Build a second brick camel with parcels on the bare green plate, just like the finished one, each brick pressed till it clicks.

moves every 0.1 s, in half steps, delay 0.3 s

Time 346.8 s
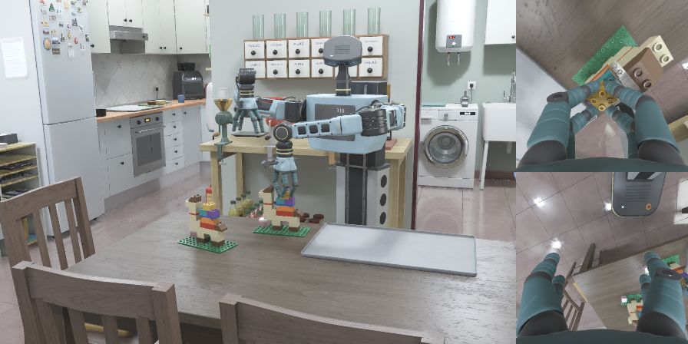C512 R488570797500600500574500433112t519434631i519566631m481566631r481434631e485551865 L522617703500600500456500590003t519510629i519490630m481490629r481510630e596553685

Lt499484492i502529481m502528483r502471482
Lt499487494i502523487m502522488r502478487
Lt500495498i501508496m501508496r501492496
Lt500501500i500499500m500499500r500501500
Lt500503500i500497500m500497500r500503500
Lt500505500i500496500m500496500r500504500
Lt500508500i500491500m500492500r500508500
Lt499510501i500490500m500491501r500509501
Lt500506501i500489501m500490501
Li500495501m500496501r500503501
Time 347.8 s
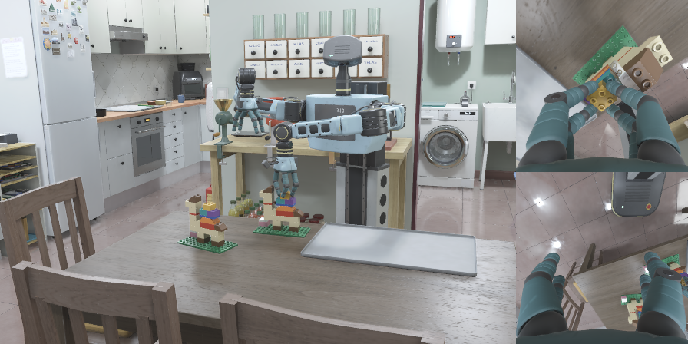C512 R488570797500600500574500433112t519434631i519566631m481566631r481434631e485551865 L522617703500600500456500590012t519514630i519487630m481486630r481514630e596553684

Li500500501m500500501
Li500502500
Lt500500501m500502500
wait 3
L502488501t500502500i500498500m500498500r500502500
L502476501t500502499
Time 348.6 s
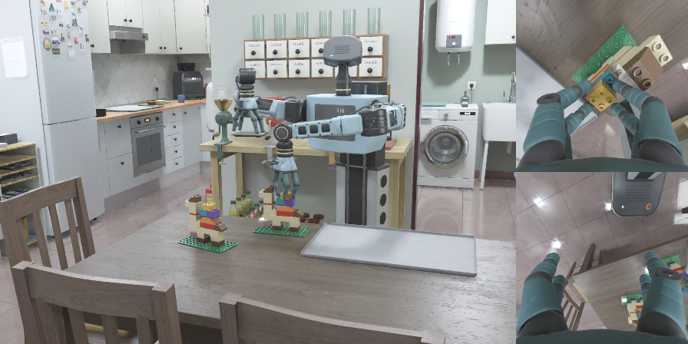C512 R488570797500600500574500433112t519434631i519566631m481566631r481434631e485551865 L522617703500600500456500590027t519522632i519479631m481479631r481521631e596553684

L503456503e502476501
L507442506e504466501
L510440509e504468501
L512448510
L510464509
L507478506
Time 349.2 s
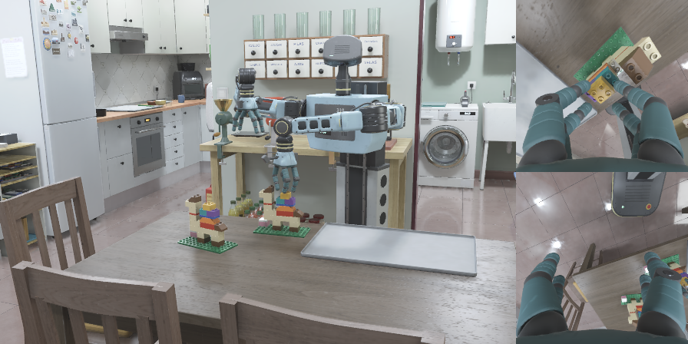C512 R488570797500600500574500433112t519434631i519566631m481566631r481434631e485551865 L523609703500600500456500590031t519524631i519477631m481477631r481523631e597548684

L505488504
hold
hold
hold
L508496507t500506500i500494500m500494500r500506500
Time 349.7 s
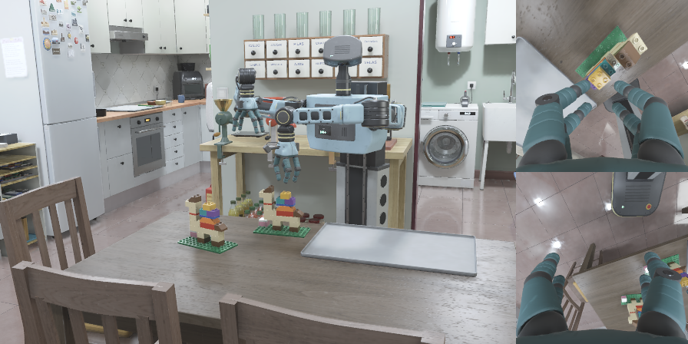C512 R488570797500600500574500433112t519434631i519566631m481566631r481434631e485551865 L524603705500600500456500590031t519524631i519477631m481477631r481523631e598546684

L514490515t500518500i500482500m500482500r500518500
L523482528t500518500i500481500m500481500r500519500
L532474539
L538470547
L541466552t500502500
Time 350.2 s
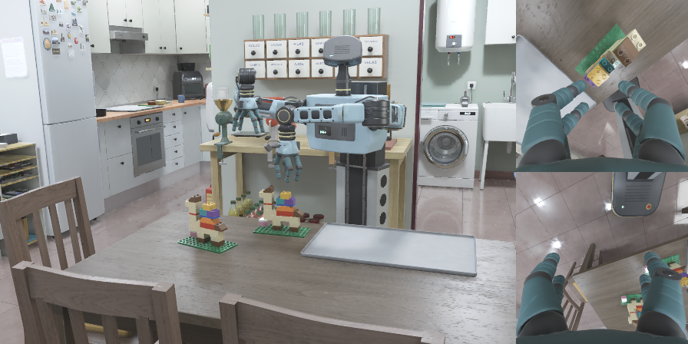C512 R488570797500600500574500433112t519434631i519566631m481566631r481434631e485551865 L526602707500600500456500590057t519537631i519464632m481465632r481535632e599545684

L538470547
L530476538
L522484525
L514490515
hold
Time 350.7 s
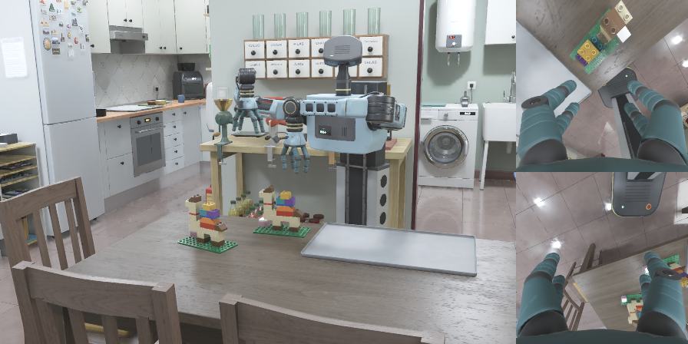C512 R488570797500600500574500433112t519434631i519566631m481566631r481434631e485551865 L533595717500600499456500590069t519543631i519457631m481458631r481543631e602542683

L505498504
hold
hold
hold
hold
